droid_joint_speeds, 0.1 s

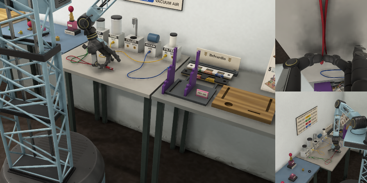R joints 57 82 24 137 39 -65 -66, 326 -212 19, 1 -36 -93, 96 -27 11, 0, tips 0 -8 157, 30 107 171, 0 15 159, -30 97 175. Torso joints 728. Camera -1152 -865 830, 82 25 -52, 31 -95 3

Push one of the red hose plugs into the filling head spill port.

[-0.01, -0.20, -0.02, 0.16, -0.23, 0.06, -0.21, 1.00, 0.000, -0.031, 0.035, 0.000, -0.022, 0.008, 0.000, 0.050, 0.040, 0.000, -0.027, 0.002, -0.001]
